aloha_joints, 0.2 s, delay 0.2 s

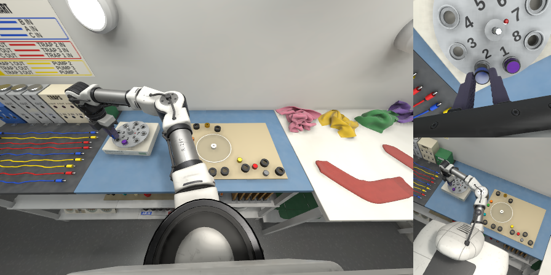R joints -9 96 -95 69 -83 88 -80, 702 431 100, 0 -1 -100, -38 -92 1, 23. Torso joints 633. Base. Head -2 50. Camera 247 -2 601, 64 -2 -76, -3 -100 0
[-0.152, 1.682, -1.651, 1.204, -1.441, 1.542, -1.397, 0.21, 0.633, 0.000, 0.000, 0.000, -0.033, 0.870]

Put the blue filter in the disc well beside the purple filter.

[-0.148, 1.671, -1.659, 1.211, -1.448, 1.530, -1.395, 0.17, 0.633, 0.000, 0.000, 0.000, -0.032, 0.869]
